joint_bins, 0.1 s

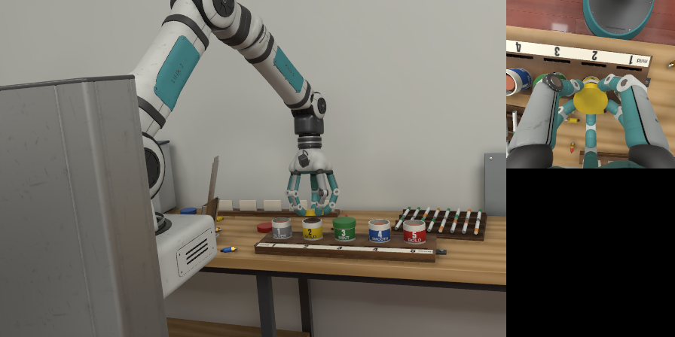R joints 16 36 94 -5 62 -56, 562 -167 87, -21 -3 -98, 71 68 -17, 49, tips 0 -31 146, 30 -10 146, 19 26 146, -19 27 146, -31 -9 146. Torso joints 683. Base. Camera -591 -510 427, 91 38 -18, 37 -92 -9

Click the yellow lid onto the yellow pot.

128 129 128 128 127 128 55 128 128 128 128 128 128 128 128 128 128 128 128 128 128 128 128 128 128 128
